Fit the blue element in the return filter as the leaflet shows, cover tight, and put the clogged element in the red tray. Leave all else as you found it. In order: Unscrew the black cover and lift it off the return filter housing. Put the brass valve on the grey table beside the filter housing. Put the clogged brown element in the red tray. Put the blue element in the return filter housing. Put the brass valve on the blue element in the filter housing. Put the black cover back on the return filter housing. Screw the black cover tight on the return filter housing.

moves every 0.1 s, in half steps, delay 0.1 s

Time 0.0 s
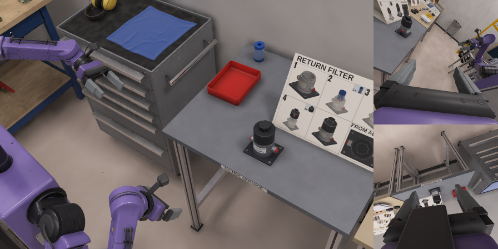C549 R458754406529582549424489564094e416767325 L409739511570536438452458423094e289703533

hold
B503500497
B511500489
B523500478
R506502502 B535499467
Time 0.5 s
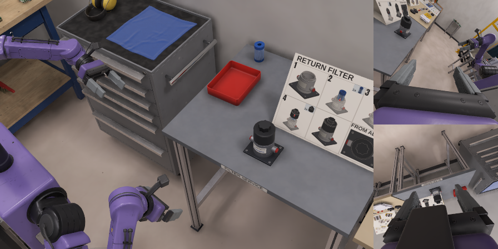C549 R459754405530582548425489566094e416767325 L411739511569536437451459423094e292703535

B545498458
L510504503 B554498449
B561497444
B566496438
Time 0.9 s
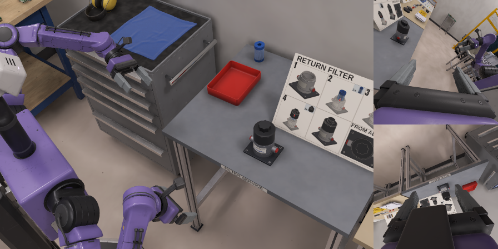C549 R473754402537582543436489576094e419767329 L442739514558536427440459431094e328703555

R502502498 B569496435
B570496436
B569496437
B565496439
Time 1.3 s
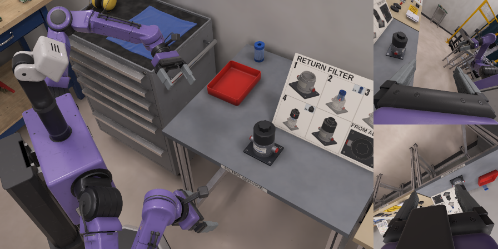C549 R488754396543582537449489585094e421767332 L476739511546536419430458442094e363702569

B560497444
B553497452
B544498460
R496498500 B533498470
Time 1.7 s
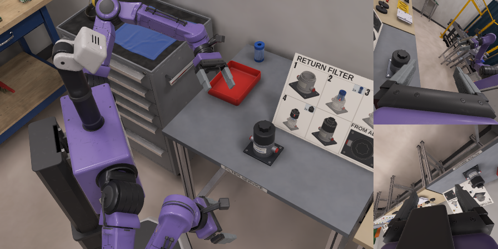C549 R502754387549582529464489593094e425767336 L509740502531536412421458455094e414702579

B521499481
L492496501 B510499492
R494496502
hold
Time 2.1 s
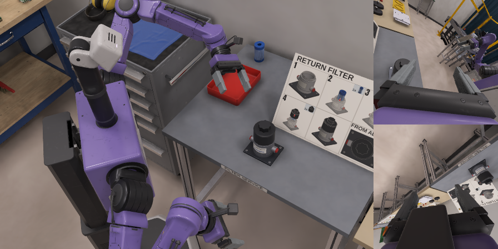C549 R505754385550582527468489594094e427767336 L516740500528536411420458458094e424702580

hold
hold
hold
hold
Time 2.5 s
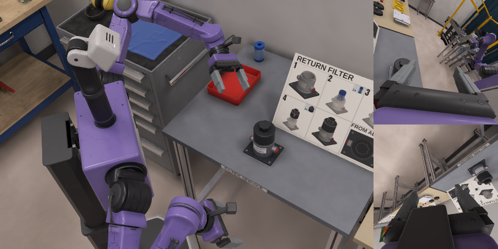C549 R505754385550582527467489594094e427767336 L516739500528536411420458458094e424703580

hold
hold
hold
hold
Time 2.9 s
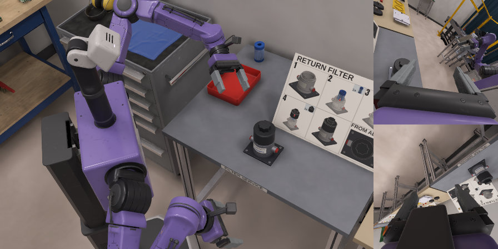C549 R504754385550582527468489594094e427767336 L515739500528536411419458458094e424703580

R512502523503498508500
R522502550505496516500
R538506585508496529500
R550508610509496537500
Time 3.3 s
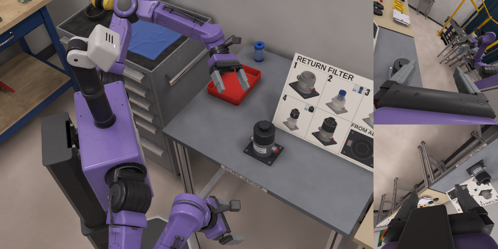C549 R506754389546584529467486593094e430765335 L515739500528536411419459458094e424703580

R557510627507500543500
R558512635505502544500
R556514639501508546500
R556516641499514544500
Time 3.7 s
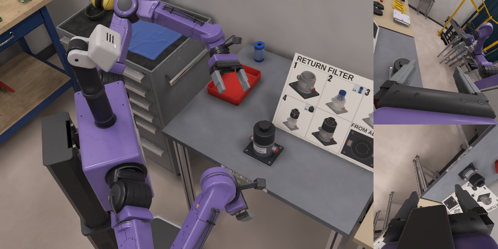C549 R516756410523592532472475593094e456743334 L516739500528536411420458458094e424702580

R554518640495520542500
R554522640491526539500
R552522642487530535500
R550524642484534531500e622418633
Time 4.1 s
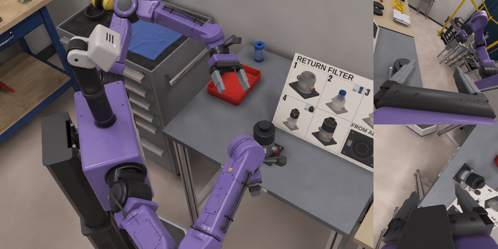C549 R524759430505596526489475596094e476723347 L516739500528536411420458458094e424702580

R547526644482538527500
R545528646482542523500
R543528646481546517500
R539530645481548513500
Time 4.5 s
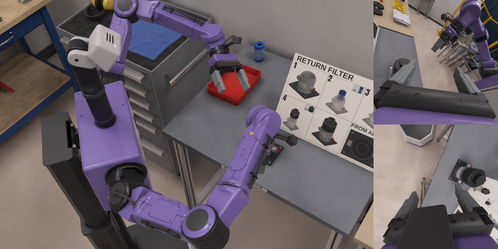C549 R530762449497599516509484598094e489715364 L516739500528536411420458458094e424703580

R537532645479552506500
R535532647482554503500
R531532645482554497500
R528532636486554495500
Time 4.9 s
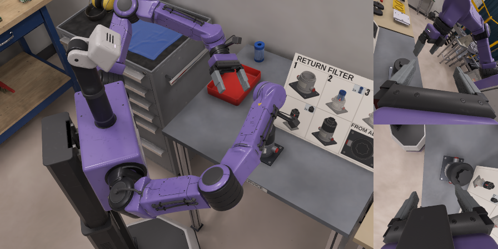C549 R536767471495600506536496593094e499712390 L516739500528536411420458458094e424703580

R522528614488546493500
R518522588492536493500
R510512555496522494500
R506506529498512496500
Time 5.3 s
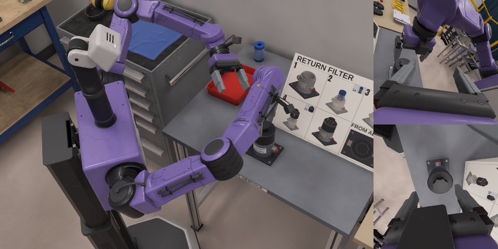C549 R540771488498600500556501583094e501713412 L516739500528536411420458458094e424703580

hold
hold
hold
hold
R500520502 L504504504494490498460
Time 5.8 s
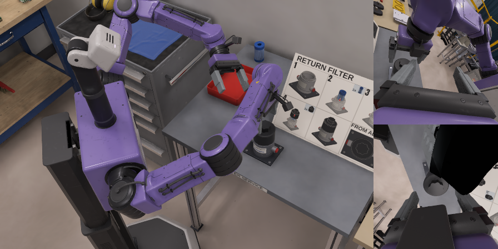C549 R540772490500600500559500581094e501714416 L515739500528536411419458458094e424703580

R500542502 L509508509490478493460
R500566500 L515516519487462489460
R502576502 L520524530487448487500
R502572502 L519536540495440488500
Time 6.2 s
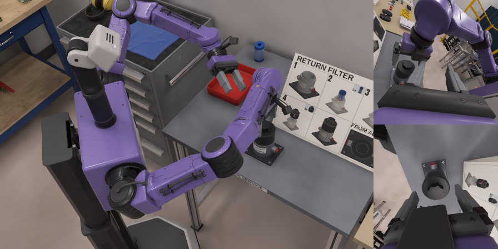C549 R540778491500600500559500581094e502716416 L517741501540531413423459450052e421705582

R500562502 L517544545505436490500
R500542500 L512554549516436495500
L508562553528438502500
L502570554537444509500
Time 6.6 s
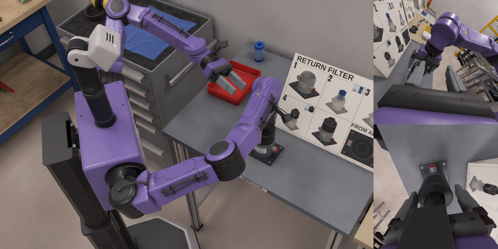C549 R540787491500600500559500581094e503721416 L520747508567530432442464427052e414709587

L496572556543452515500
L495554544535466515500
L496532530e499450464
L497514516512490505500e499488492
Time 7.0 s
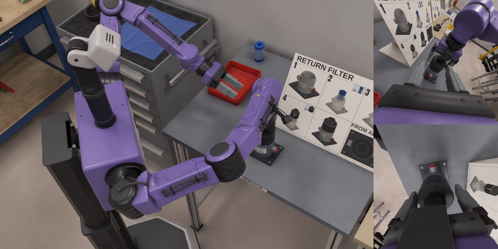C549 R540788491500600500559500581094e504722416 L519757515578545456463476410052e411699580

Le499514512
Le501526520
L500500500e500536526
Le500546530
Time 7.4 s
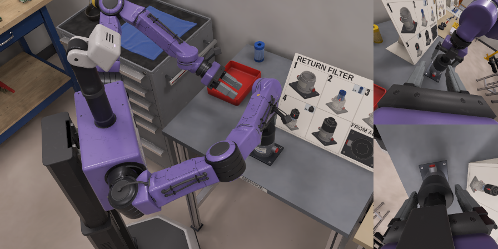C549 R540788491500600500559500581094e504722416 L519758517578547460466479409052e411698580

Le499556536
Le501566538
Le501574540
Le501580538
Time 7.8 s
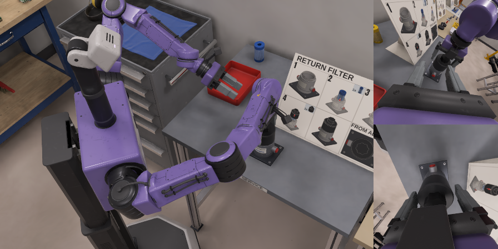C549 R540788491500600500559500581094e504722416 L519758517578547460466479408052e411706585

R500500500500500500460 L498504502502500502500e501578534
R500500500500500500460 L491522513513494511500e505546518
R500500500500500500460 L484546529528488522500e510504501
R502498502502500498490 L475564540540484533500e517468485
